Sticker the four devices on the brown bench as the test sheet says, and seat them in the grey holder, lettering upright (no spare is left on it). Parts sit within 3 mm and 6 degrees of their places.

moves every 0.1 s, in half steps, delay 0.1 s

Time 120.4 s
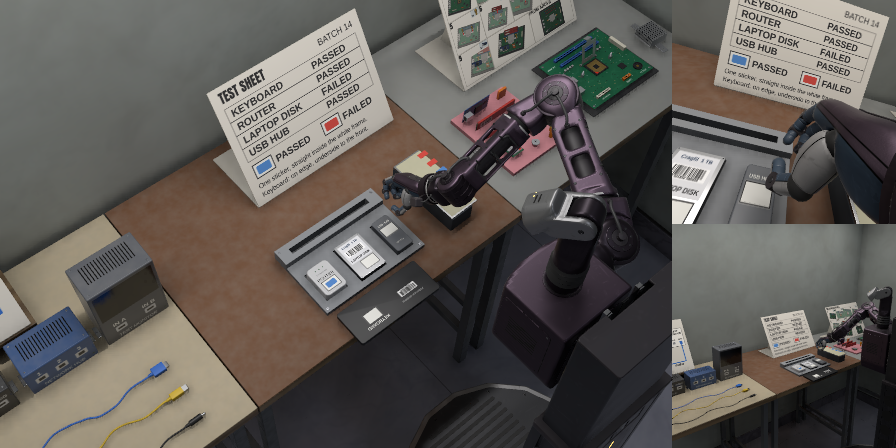C555 R523884536456589487472500596010t514524591i515555591m506537562r492534555l482533550e604817545

R556494578446566486500
R559494579442560487500
R559494581436556489500
R561498580431550493500
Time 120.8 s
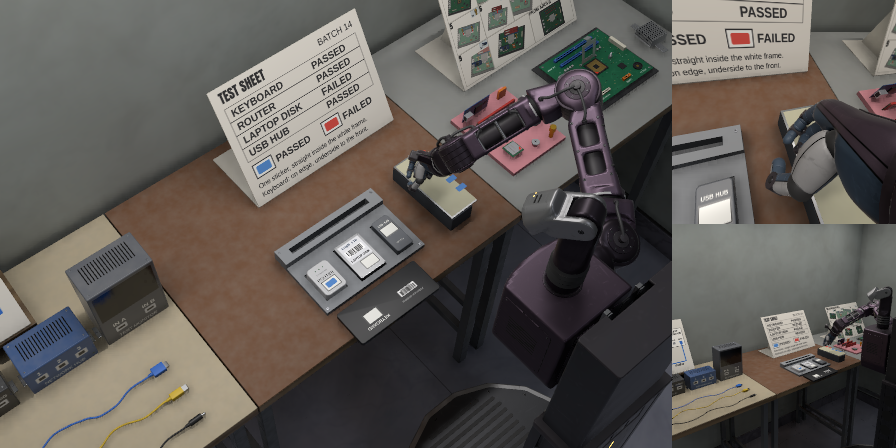C555 R533883548456586475509532594010t514524591i515555591m506537562r492534555l482533550e616816546

R561502580427546499500
R564512581426540506500
R566518580426536512500
R562530575426532519500e528562507
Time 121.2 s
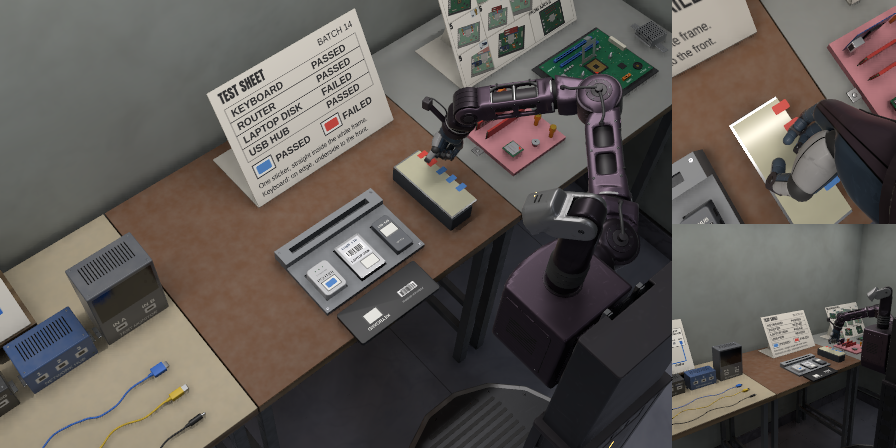C555 R545884563444567452532571563010t514524591i515555591m506537562r492534555l482533550e626826547

R553538564433528520500e510560505
R526546537453518517500
R503546509476510509500
R492530495
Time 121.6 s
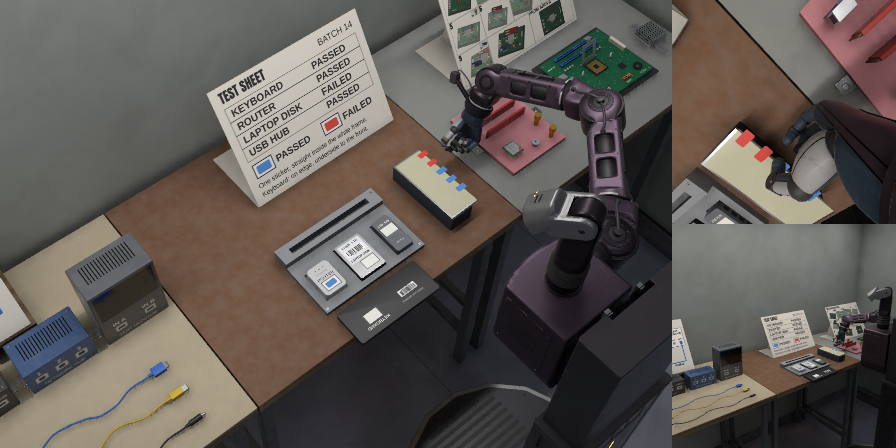C555 R553890574429539441529592526010t514524591i515555591m506537562r492534555l482533550e626836548

hold
R499500496500500500500
hold
hold
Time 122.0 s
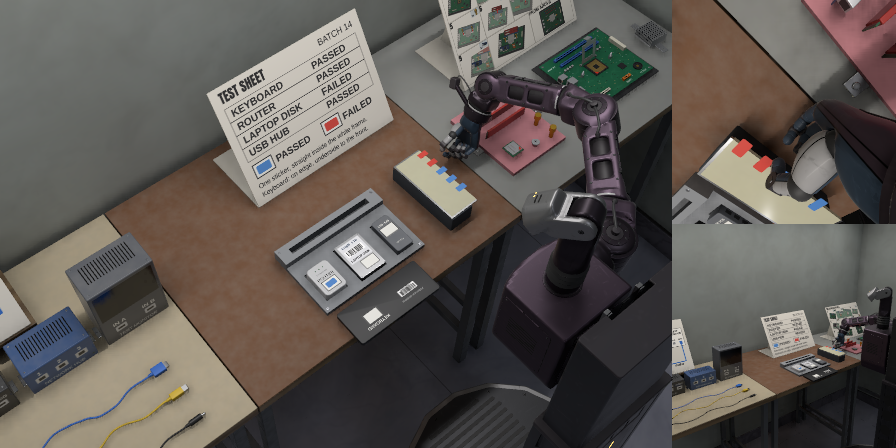C555 R552893573429537441529593524010t514524591i515555591m506537562r492534555l482533550e625837548

R487504488
R477508478
R474510475
R480508480
